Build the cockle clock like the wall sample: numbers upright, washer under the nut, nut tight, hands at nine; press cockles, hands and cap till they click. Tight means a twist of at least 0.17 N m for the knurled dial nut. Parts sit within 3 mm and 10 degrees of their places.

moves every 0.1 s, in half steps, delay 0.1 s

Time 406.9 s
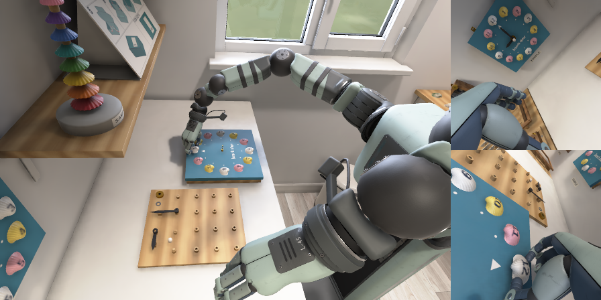C542 R481658424501600501455501411017t514518591i514558592m505537556r492535549e553578451 L517582282501600500598499520081t513510603i518411604m503411605r489410602e603534259

hold
hold
hold
hold
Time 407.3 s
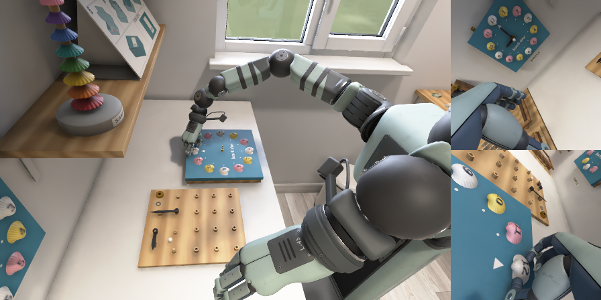C542 R481658424501600501455501411017t513518591i514558592m505537556r492535549e553578451 L517582282501600500598499520081t513510603i518411604m503411605r489410602e603534259

Rt500502499i501497499
Rt500500501i500499500
Rt500499500i500501500
hold
Rt500498500i500501500
Rt500498500i500502500
Rt499494500i499506500
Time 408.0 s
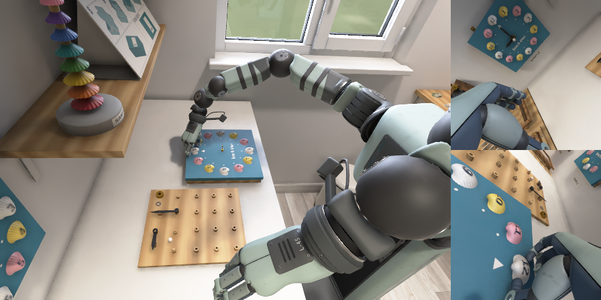C542 R481658424501600501455501411019t513516591i514559592m505537556r492535549e553578451 L517582282501600500598499520081t513510603i518411604m503411605r489410602e603534259

Rt498491500i498511500m500500503r500499503
Rt498491499i498512499m500500505r500499504
Rt499492499i499510499m500500505r500499504
Ri499504500r500500503
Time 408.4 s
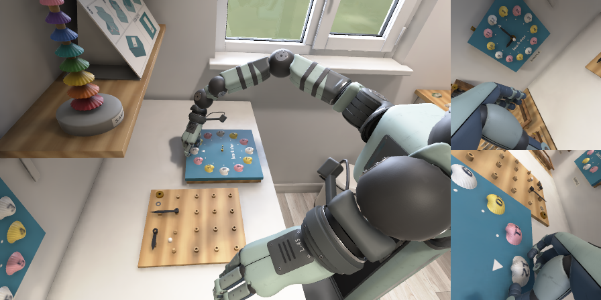C542 R481658423501600501455501411033t512508591i513572591m505536560r492534553e553578451 L517582282501600500598499520081t513510603i518411604m503411605r489410602e603534259

Ri500498501m500500502r500500502
Rt500498499i500496501
Rt500499499
Rt501502499
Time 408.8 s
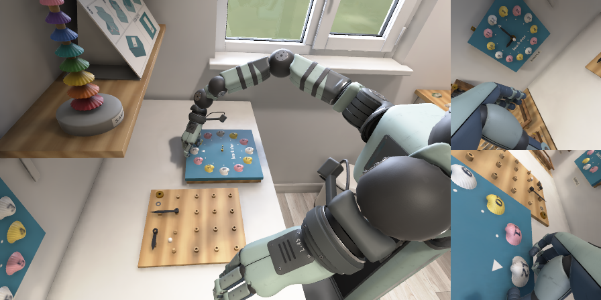C542 R481658423501600501455501411034t512507591i513570592m505536562r492534555e553578451 L517582282501600500598499520081t513510603i518411604m503411605r489410602e603534259

R503500503t501504500i500498500
R503498503t501507499i501495499m500500499r500500499
R503494501t501509499i501493498m500500497r500500497
R502488499t500501500i500501500m500500501r500500501
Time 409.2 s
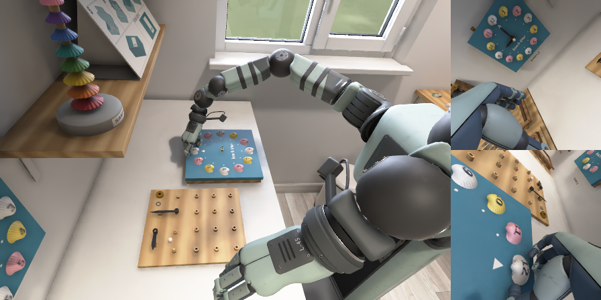C542 R481658424501600501455501411025t513513590i513565591m505536561r492534554e553578451 L517582282501600500598499520081t513510603i518411604m503411605r489410602e603534259

R502482499
R503480495t500496500m500500502
R500482487
R496486480
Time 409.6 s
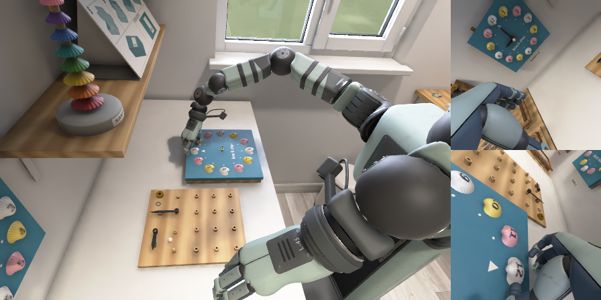C542 R481655423501600501455501411029t513511591i513568591m505536562r492534556e554576451 L517582282501600500598499520081t513510603i518411604m503411605r489410602e603534259

R494492473
R494496475
R498500482
R501502489
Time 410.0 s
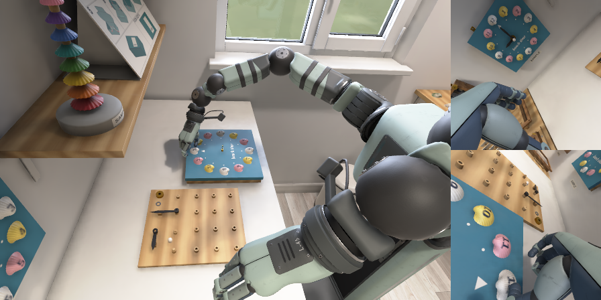C542 R479654418501600501455501411029t513511591i513568591m505536562r492534556e552576449 L517582282501600500598499520081t513510603i518411604m503411605r489410602e603534259

R503506495
R504514501
R510524505
R513534507
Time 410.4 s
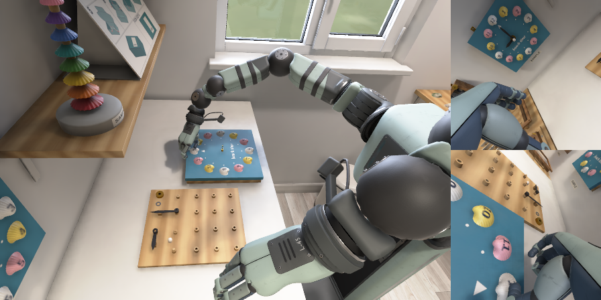C542 R480655418500600501455501411028t513511590i513568591m505536562r492534556e552576449 L518582282501600500598499520081t513510603i518411604m503411605r489410602e603534259

R513542508
R511544509
Rt502497501
R509544508
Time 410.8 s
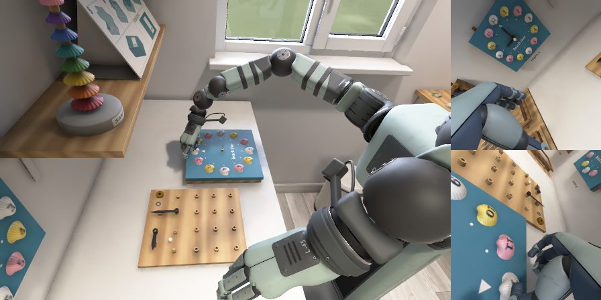C542 R480656418500600502455501411027t511513590i513568591m505536562r492534556e551577449 L518582281500600500598500520081t513510603i518411604m503411605r489410602e602534259

Rt503496502
hold
R506530505497500497500t503501501i501497500e502520508
R498508501t503504500i501493500e501510504
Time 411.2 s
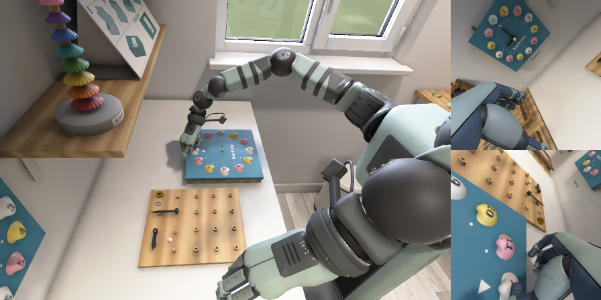C542 R480656418500600503455503411027t511513590i513568591m505536562r492534556e551577448 L518582281500600500598500520081t513510603i518411604m503411605r489410602e602534259

R495486497i501490500e499498498
R496464495t501504500i500495500e505486503
R496448480497504503500i500496500
R490448453499510503500
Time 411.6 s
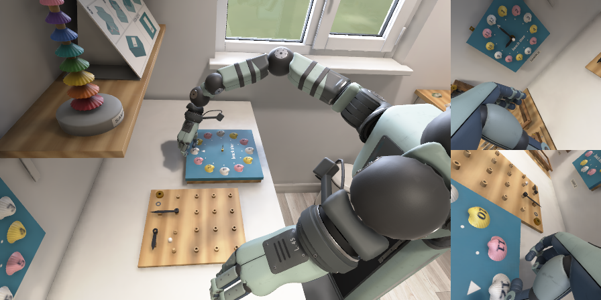C542 R478650417501600501454501411019t514516590i514560591m505536562r492534556e552574448 L517582282501600500598499520081t513510603i518411604m503411605r489410602e603534259

R477464426500514500500t500502500
R465484408500516500500t501503500
R458498400500518500500t501500500i500499500
R460500397500520500500t500502500i500496499m500500499r500500499
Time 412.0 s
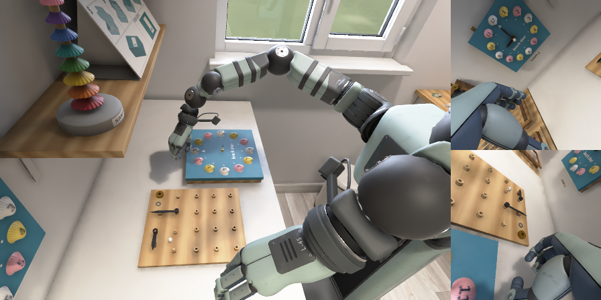C542 R471646399501600501444502417016t514519590i514558591m505536562r492534556e546573439 L517582282501600500598499520081t513510603i518411604m503411605r489410602e603534259

R462498399499520503500t500502500i500500501m500501500r500499500
R465496400499518503500i500499500m500501500
R464504404499518503500i500502500m500500501
R464518404500518500500
